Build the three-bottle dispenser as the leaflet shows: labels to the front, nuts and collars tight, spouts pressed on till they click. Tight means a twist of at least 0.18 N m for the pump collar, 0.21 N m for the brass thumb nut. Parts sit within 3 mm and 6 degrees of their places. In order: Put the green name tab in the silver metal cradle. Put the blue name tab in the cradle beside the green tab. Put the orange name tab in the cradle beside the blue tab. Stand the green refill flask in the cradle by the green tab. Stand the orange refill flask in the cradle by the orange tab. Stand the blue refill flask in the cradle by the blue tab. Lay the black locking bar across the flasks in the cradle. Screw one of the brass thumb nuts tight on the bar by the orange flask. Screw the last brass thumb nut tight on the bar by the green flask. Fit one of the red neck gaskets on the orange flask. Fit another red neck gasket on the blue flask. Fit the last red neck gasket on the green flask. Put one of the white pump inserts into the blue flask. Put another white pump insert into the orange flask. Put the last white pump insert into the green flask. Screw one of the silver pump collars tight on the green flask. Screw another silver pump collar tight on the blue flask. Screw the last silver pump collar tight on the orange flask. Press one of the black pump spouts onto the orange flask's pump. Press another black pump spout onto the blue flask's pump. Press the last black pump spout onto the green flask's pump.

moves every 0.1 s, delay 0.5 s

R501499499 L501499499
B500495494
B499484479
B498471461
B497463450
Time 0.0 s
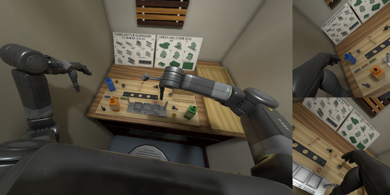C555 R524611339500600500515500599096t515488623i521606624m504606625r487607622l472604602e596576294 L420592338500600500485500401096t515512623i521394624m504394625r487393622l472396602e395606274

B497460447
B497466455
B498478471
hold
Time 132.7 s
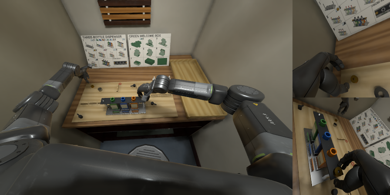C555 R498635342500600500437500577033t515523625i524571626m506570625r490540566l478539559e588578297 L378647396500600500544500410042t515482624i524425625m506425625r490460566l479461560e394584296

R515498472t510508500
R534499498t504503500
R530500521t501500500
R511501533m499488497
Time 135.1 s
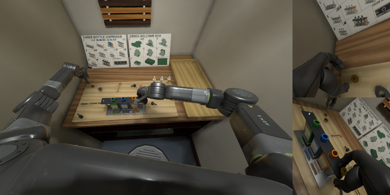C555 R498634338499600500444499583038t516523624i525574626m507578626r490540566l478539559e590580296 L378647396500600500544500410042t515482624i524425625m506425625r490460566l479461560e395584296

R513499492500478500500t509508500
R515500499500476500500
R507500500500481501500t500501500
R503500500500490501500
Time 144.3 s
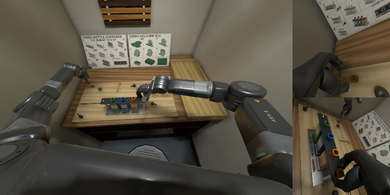C555 R496635340500600500420500560032t517524624i523571625m506571625r490540566l478539559e588572299 L378647396500600500544500410042t515482624i524425625m506425625r490460566l479461560e394584296

R500499498t500503500i500497500m500498500
Rt500505500i500495500m500495500
hold
Rt500504500i500495500m500495500
Rt499504500i500495500m500500501
Rt499504500i500495500m500501500
Rt499500500i500499500m500499500
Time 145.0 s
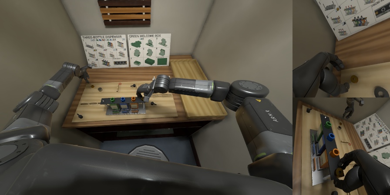C555 R496635340499600500420500560030t515525624i524570625m506570625r490540566l478539559e588572299 L378647396500600500544500410042t515482624i524425625m506425625r490460566l479461560e394584296

Rt501509497i499496498m500494498r500500499l501500499
Rt502519494i499491497m499489496r500500497l501500497
Rt503525491i498488496m499487495
R501499499500502500500r500500497l501500497
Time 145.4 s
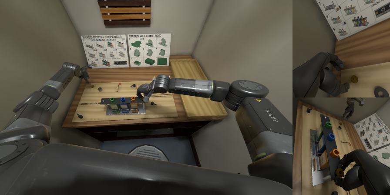C555 R496635340500600500420500560022t515529625i524564626m506567626r490540566l478539559e588572299 L378647396500600500544500410042t515482624i524425625m506425625r490460566l479461560e394584296

R501499500500509500500t504525491i498488497m500487495r500500497l501500498
R501499500500516500500l500500498
R502499499500520500500r500500497l500500498
R502499499500520500500
R502499500500515500500t507525491i498490496m499486494r500501497l500501498
R502499500500510500500
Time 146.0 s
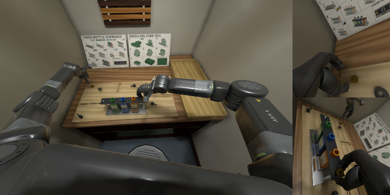C555 R496635340500600500422500563019t514530624i524563625m506565625r490540562l479539556e588572299 L378647396500600500544500410042t515482624i524425625m506425625r490460566l479461560e394584296

R503499500501508500500t510525491l500501498
R502499500501507500500t511525491r499501498
R502499500500507499500
R502499500500507499500
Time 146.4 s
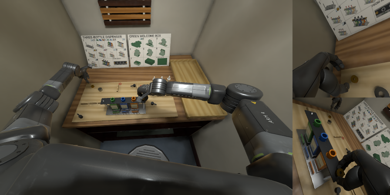C555 R496635340499600500440500580018t511531624i524561625m507566625r490540559l479539553e587576298 L378647396500600500544500410042t515482624i524425625m506425625r490460566l479461560e395584296

R502499500500507500500t513524491i497489496r500502499l500501499
R501499499500498500500
R501499499500496500500t515525490
hold
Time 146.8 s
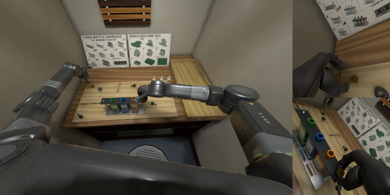C555 R496635340500600500448500586017t510531624i525561625m506566625r490541557l479541551e585577298 L378647396500600500544500410042t515482624i524425625m506425625r490460566l479461560e394584296

hold
hold
R501499500500497500500t509515496i498493498m499491497 L501509499
R502498500500494500500t501503500i500499500m500498500 L501520499500501500500
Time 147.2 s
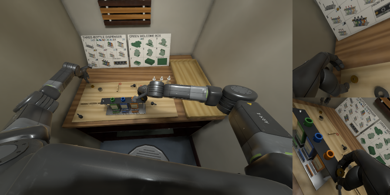C555 R495635340500600500448500586017t511531624i525561625m506566625r490543556l478541551e585577298 L378647396500600500544500410042t515482624i524425625m506425625r490460566l479461560e394584296

R502498501500493500500t500499500i500501500m500501500 L502527499
R502496501500493500500t500499500i500501500m501502500 L501524499
R502489500t500499500i500502500m500502500 L502515498
R504480499t500502500i499499500m500500499
R513470499500503500500t500500499i499500499m500500499
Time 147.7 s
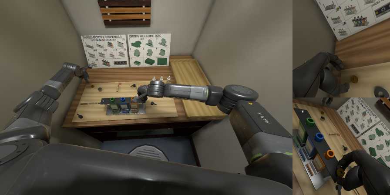C555 R495635340500600500445500584018t512531624i525562625m506566625r490543556l478541550e586576298 L378650396500600500544500410042t515482624i524425625m506425625r490460566l479461560e396586297

R526466499500507500500t501498500i499502500m500499500r500498504l501498502
R541469499500512500500t502498500l501498505
R553477500500515500500t503499500i499502500r500498507l500499504
R560483501500517500500i499501500l500499506
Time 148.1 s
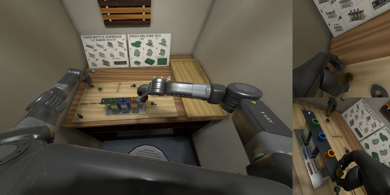C555 R496632340500600500439500579023t511529624i526564625m506568626r490543556l478541550e587573299 L378659395501600500543500410042t515482624i524425625m506425625r490460566l479461560e400588298

R562487501500518500500r500500504
R563490500500519500500r500500502
R563491500499519499500r500500502
R561492501499518499500l500500501
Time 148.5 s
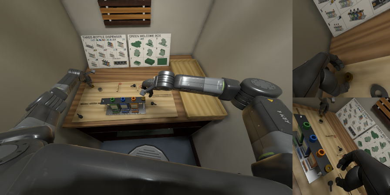C555 R508620340500600500449500586024t513528624i525566625m506567625r490541559l479539554e600566294 L378659395501600500543500410042t515482624i524425625m506425625r490460566l479461560e400588298

R553495501500515500500
R541501500500512500500
R525505499500507500500
R512504499500503499500
